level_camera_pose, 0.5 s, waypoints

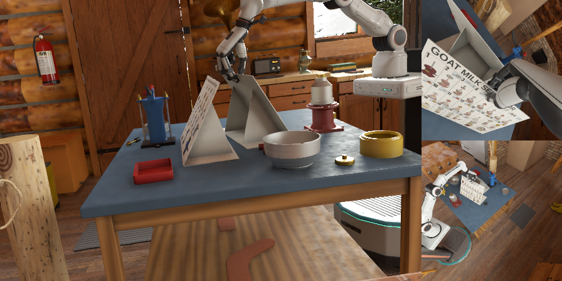R 97 115 1525, 16 96 22, -95 21 -22, 0, tips 21 57 176, 34 75 178, 8 77 177, -14 57 88, -30 57 79. Base. Camera 1097, -3 23 97, 99 11 0
R524529631516596522405521478000t500500500i500500500m500500500r500500500l500500500 B500500500

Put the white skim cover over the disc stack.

R526528632516596522405521478000t502520493i497489496m500491496r500502494l500502495
